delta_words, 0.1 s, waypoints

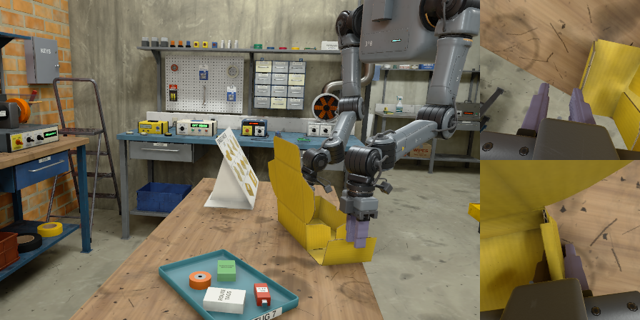R 194 456 1305, -36 93 -4, -22 -4 97, 16. L 310 393 933, 1 100 0, -25 0 97, 30. Base. Camera 482, 1 20 98, 100 -3 0

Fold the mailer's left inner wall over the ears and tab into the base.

R right 1 down 8 away 1 tipleft 1 close 2 L down 7 away 4 tipaway 0 open 1 B500500500
